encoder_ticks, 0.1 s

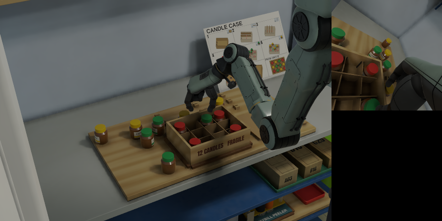R joints 26 13 101 31 -91 -63, 593 -132 959, 10 -11 -99, 76 65 1, 32, tips 20 21 149, 20 91 150, 8 53 84, -14 49 75. Torso joints 754. Base. Camera -394 895 1860, 64 -55 -54, -68 -74 -5
2346,2201,3196,2398,1017,1336,32,20,21,149,20,91,150,8,53,84,-14,49,75,754,0,0,2048

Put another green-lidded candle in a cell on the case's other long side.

2300,2268,3104,2404,1010,1402,33,20,21,149,20,92,150,8,52,89,-14,49,79,754,0,0,2048
